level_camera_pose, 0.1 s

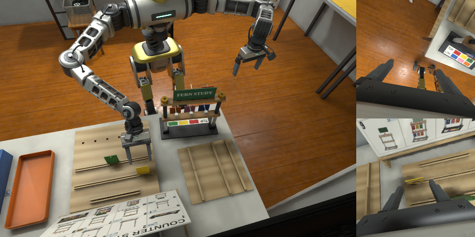R -131 786 332, 13 79 -60, -98 0 -21, 68. L 334 644 721, 0 100 0, -92 0 -39, 110. Base. Camera 898, 2 83 56, 100 -3 0
R467697333513579440402500479068 L583661430500600500408500461110 B500500500

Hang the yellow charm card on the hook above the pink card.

hold
